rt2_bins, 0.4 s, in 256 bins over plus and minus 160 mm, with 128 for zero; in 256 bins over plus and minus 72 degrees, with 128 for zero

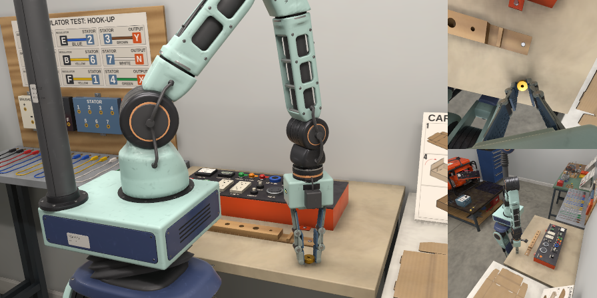R 231 -247 25, 0 0 -100, 50 -86 0, 24. Base. Camera -700 -516 560, 86 43 -28, 43 -90 -6

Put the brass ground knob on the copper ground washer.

0 170 132 155 128 128 165 232 128 128 128
